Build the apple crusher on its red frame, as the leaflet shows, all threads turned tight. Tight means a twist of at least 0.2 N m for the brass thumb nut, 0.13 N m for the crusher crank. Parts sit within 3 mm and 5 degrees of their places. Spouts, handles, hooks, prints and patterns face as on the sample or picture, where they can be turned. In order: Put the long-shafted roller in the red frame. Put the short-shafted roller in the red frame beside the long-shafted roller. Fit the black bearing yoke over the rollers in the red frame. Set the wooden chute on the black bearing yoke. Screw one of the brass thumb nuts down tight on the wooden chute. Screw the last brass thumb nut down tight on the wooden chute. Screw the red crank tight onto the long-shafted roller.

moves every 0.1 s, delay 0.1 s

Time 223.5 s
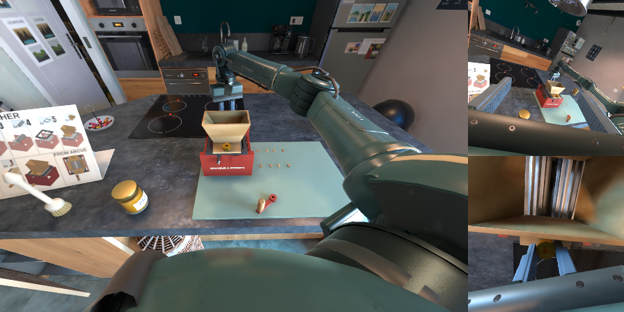C544 R492584392500600500407500464028e546538340 L379504255543507590589478459110e380569187 E472544

R501507501
R500505500
R500504499
R500504500
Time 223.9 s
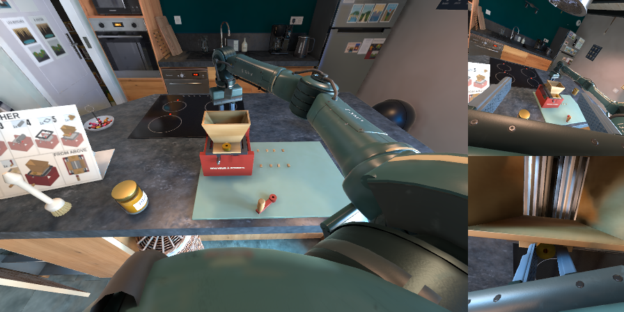C544 R493586392501600500407501464028e546539340 L379504255543507590589478459110e380569187 E472544

R500503500
hold
hold
R500501500500523500500
R500501500500546500500
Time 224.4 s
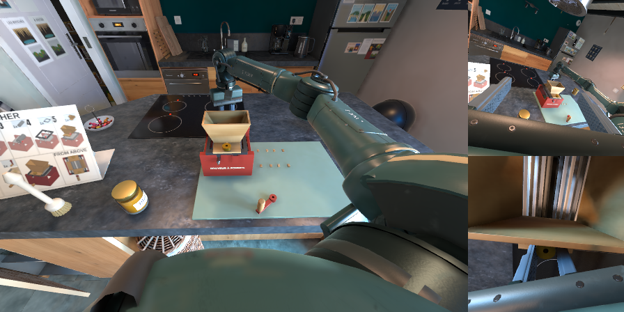C544 R492587392500600500405500467028e546540340 L379504255543507590589478459110e380569187 E472544

R500501500500555500500
R500501500500556500500
R500501500500556500500
R500501500501556501500
